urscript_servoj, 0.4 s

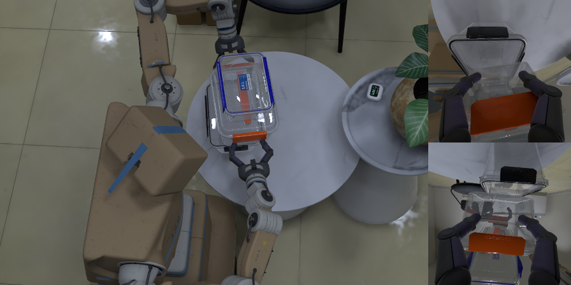R joints 68 -7 -75 82 -38 -2 -38, 300 257 201, -20 92 -35, -98 -21 0, 69, tips 0 -43 146, 0 43 147. L joints 86 110 -76 103 -79 39 -81, 243 496 193, 18 -54 -82, 97 22 7, 69, tips 0 43 146, 0 -42 146. Torso joints 186. Camera 368 -532 1945, -9 41 -91, 99 8 -6
servoj([1.1910, -0.1234, -1.3079, 1.4342, -0.6665, -0.0359, -0.6594]) # right
rq_move(116) # right
set_thumb([0.000, -0.043, 0.146]) # right
set_index([0.000, 0.043, 0.147]) # right
servoj([1.5031, 1.9247, -1.3231, 1.8054, -1.3750, 0.6725, -1.4089]) # left
rq_move(115) # left
set_thumb([0.000, 0.043, 0.146]) # left
set_index([0.000, -0.042, 0.146]) # left
set_torso([0.186])

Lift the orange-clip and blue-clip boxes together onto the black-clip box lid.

servoj([1.0963, -0.1853, -1.3638, 1.5078, -0.5687, -0.2282, -0.6592]) # right
rq_move(146) # right
set_index([0.000, 0.037, 0.148]) # right
servoj([1.3108, 1.9361, -1.2774, 1.7040, -1.3527, 0.7494, -1.6063]) # left
rq_move(119) # left
set_thumb([0.000, 0.040, 0.146]) # left
set_index([0.000, -0.044, 0.147]) # left
set_torso([0.187])
